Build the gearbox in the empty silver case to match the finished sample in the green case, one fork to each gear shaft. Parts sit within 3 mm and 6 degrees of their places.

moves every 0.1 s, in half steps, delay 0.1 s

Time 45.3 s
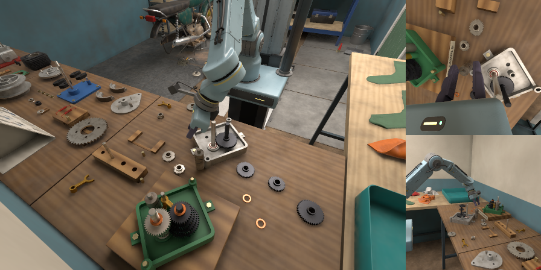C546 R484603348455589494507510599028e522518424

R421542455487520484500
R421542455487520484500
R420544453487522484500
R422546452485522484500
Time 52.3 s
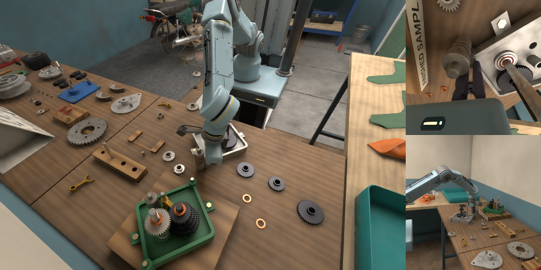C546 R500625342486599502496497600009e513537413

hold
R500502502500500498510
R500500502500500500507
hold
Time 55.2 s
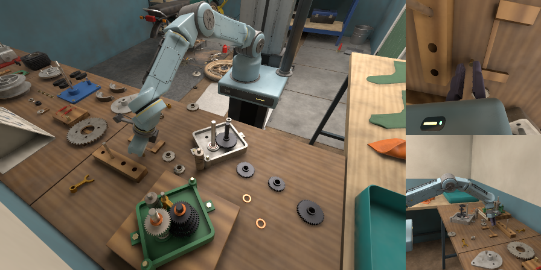C546 R441628355466594505513500599016e493548419

R500528500
R500526500
R500512500
R500504500
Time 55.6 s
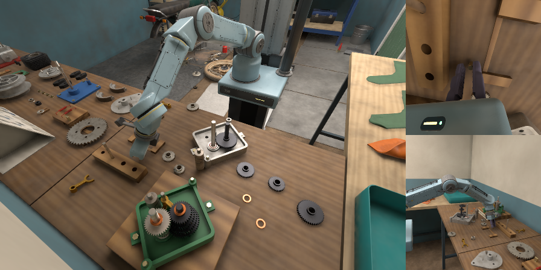C546 R441632355466594505513500599016e493550418

hold
hold
hold
R500500500500500500484
hold
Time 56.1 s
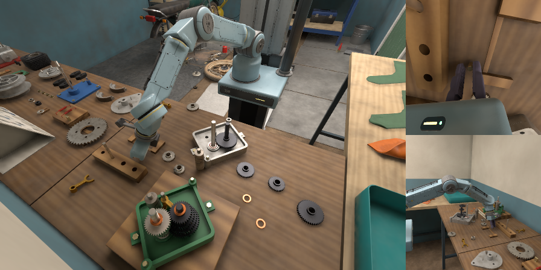C546 R441633355466594505513500599016e493550418

hold
hold
hold
hold
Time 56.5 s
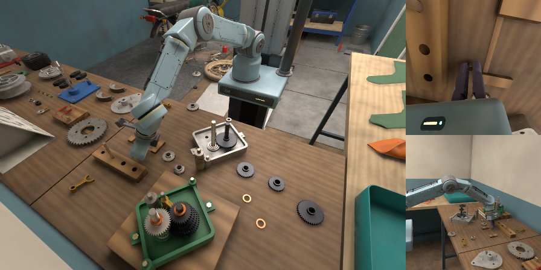C546 R441633355466594505513500599009e493550418

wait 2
R504474502
R510448506500502500500
R528430513500510500500
R549428520500516500500e529434523
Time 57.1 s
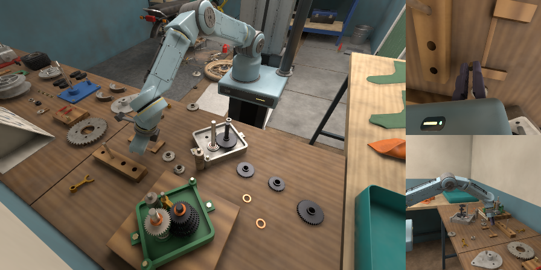C546 R443626356466594505514500599009e494546419

R569442530500522500500
R583464537502526498500
R591480539502528498500
R595488541500530500500
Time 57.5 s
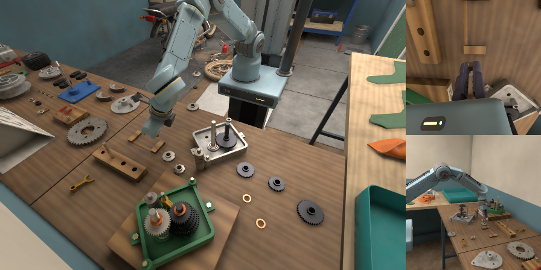C546 R456615361467594510529500596009e502531424

R595494543500530500500
R597496541502530500500
R597494541502530500500
R595494541500530498500
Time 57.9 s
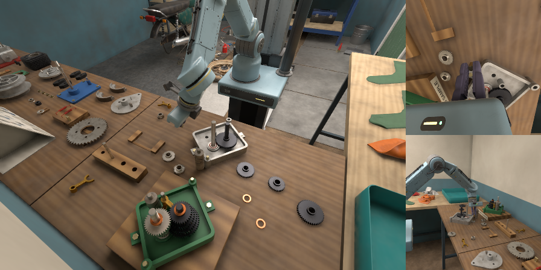C546 R480613372470594518552500585009e513520427

R595494541500530498500
R593494541502530500500
R597498541502530500500
R593502539500530500500
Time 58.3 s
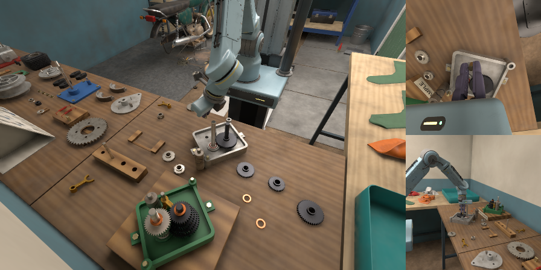C546 R501611381475594524570500571009e523513431

R589518537500528498500
R581534533500526498500
R555544522500518500500
R524544509500508500500
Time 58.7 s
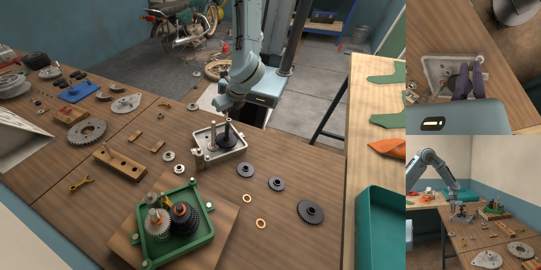C546 R520616389481594529583500555009e531510432

R508528504
hold
hold
hold
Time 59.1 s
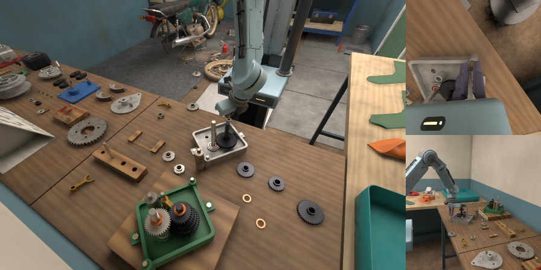C546 R521621389482594529584500554009e531512429

R500502500
R502506500
R502512500
R500516498
R498514500
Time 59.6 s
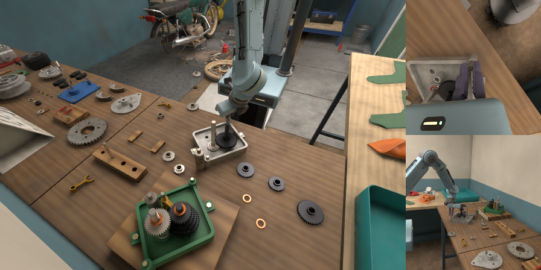C546 R522622389482594529584500554009e531512428

R500512500
hold
hold
hold
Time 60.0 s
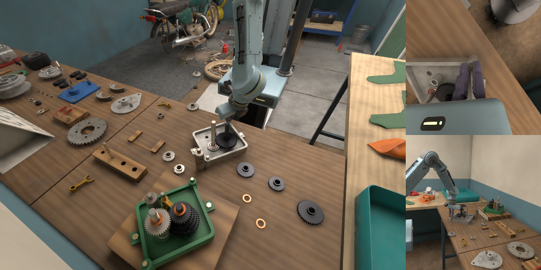C546 R522625389481594529584500554009e531514426

R500500502500500500510
R502500502500500500507
hold
hold
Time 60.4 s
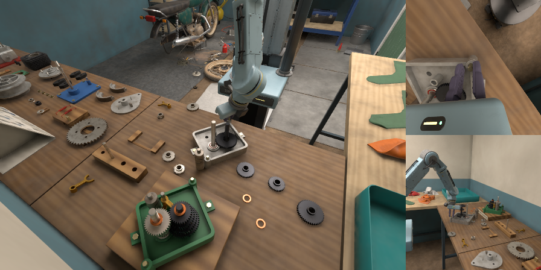C546 R522625389481594529584500554017e531513426

hold
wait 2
R498474500e497488516
R494452502500504500500e497478530
R470454509504514502500
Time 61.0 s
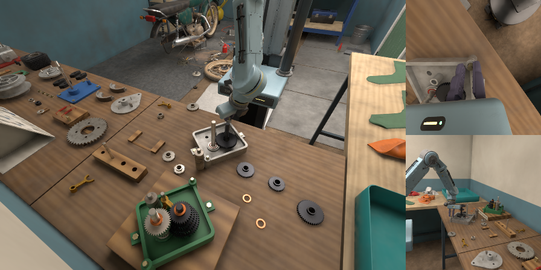C546 R522623389482594529584500554016e530512428

R446472512508526504500
R432490514508532504500
R432504516508532504500
R432510516510534504500
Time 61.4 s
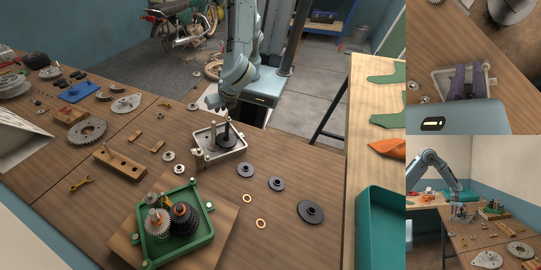C546 R512616392485592536592500539016e527511431

R432514516510534504500
R432516516510534502500
R434514514510532502500
R434514514510532500500
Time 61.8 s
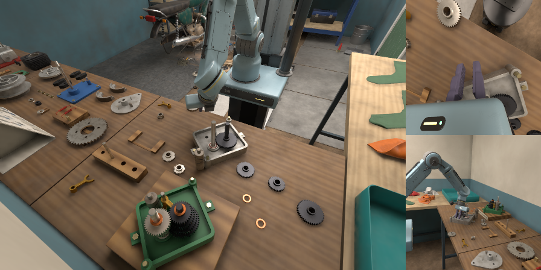C546 R497619396494589545599500514016e519516428

R434514516510534500500
R432516516508534500500
R434516514508532500500
R434514514510532498500
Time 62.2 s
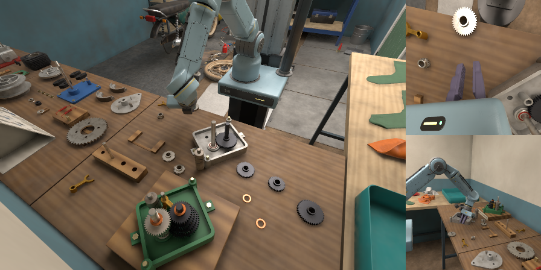C546 R484621399505586551600500491016e509524426

R436514514510532498500
R434516514510532498500
R436514512508532498500
R436514512508534496500
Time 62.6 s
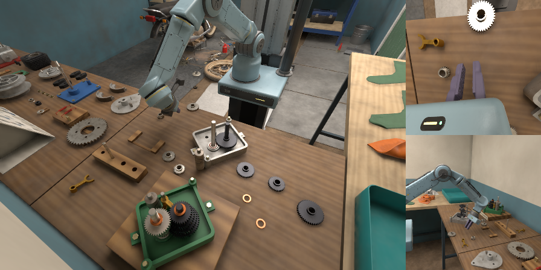C546 R470625402519582554594500466016e499534424

R438514512508532496500
R448512512506526496500
R464508509504518498500
R482504505502508498500
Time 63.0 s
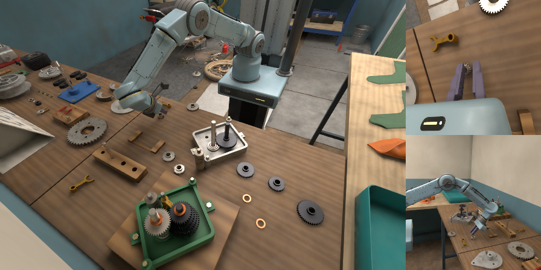C546 R455628405537577552582500443016e488546425

R494502500
hold
R502500500500500502500
hold
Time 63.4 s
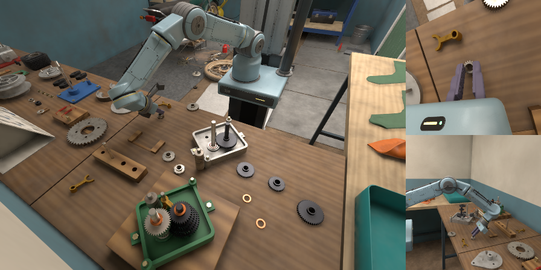C546 R452628405539576551580500440016e486549425

R500500500
R500500500500500500512
R500500500
hold
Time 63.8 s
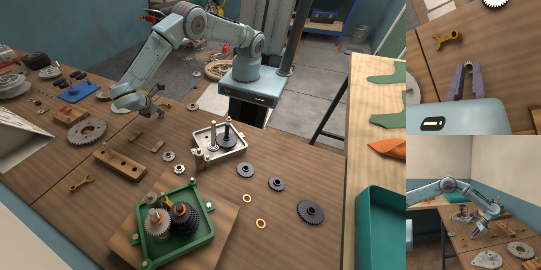C546 R452628405539577551580500439019e487548425

hold
hold
R500506500
R500512500
R500514500
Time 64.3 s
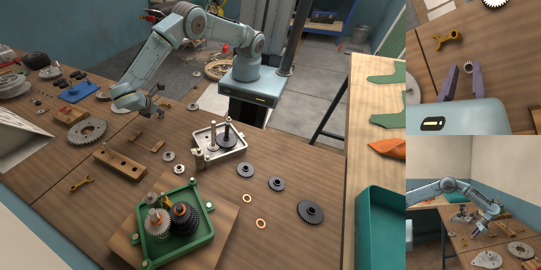C546 R452628405539577551580500440028e487549425

R500512500
R500510500
R500508498
R500506500
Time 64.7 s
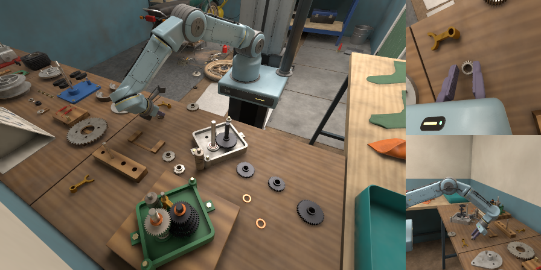C546 R452632405539577551580500440028e486550424

hold
hold
hold
R502500500500500500472
hold
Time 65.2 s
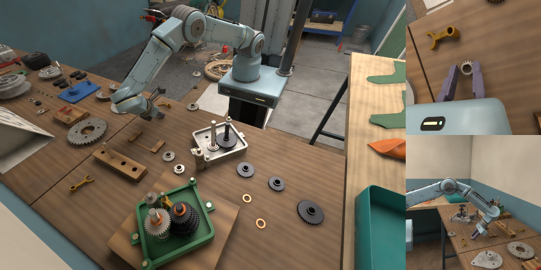C546 R452632405539577551580500440028e486551424

R500498498
hold
R500500500
hold
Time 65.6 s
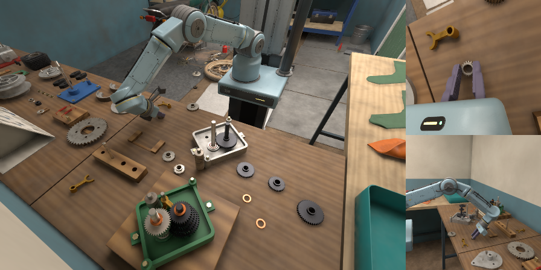C546 R452632405539577551580500440022e486551424

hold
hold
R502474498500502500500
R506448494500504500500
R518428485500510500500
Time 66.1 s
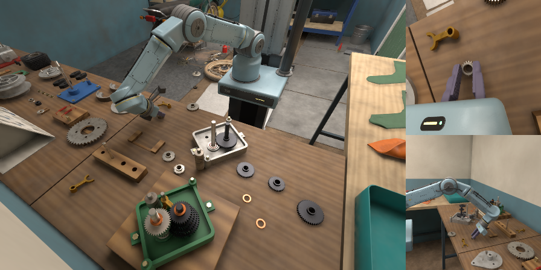C546 R453630405539577551579500439021e486549425

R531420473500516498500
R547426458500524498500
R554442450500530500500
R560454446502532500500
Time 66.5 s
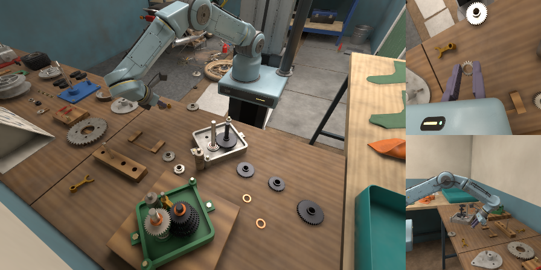C546 R459614399545577546571500430021e491541426

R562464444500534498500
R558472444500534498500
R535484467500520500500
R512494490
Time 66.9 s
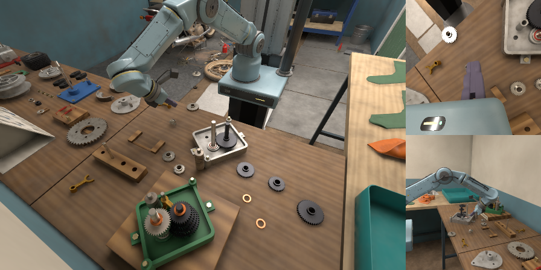C546 R472606387555576533551500414000e497536424

hold
R500500500500500500528
R496512502500502500500
R488530506500504500500
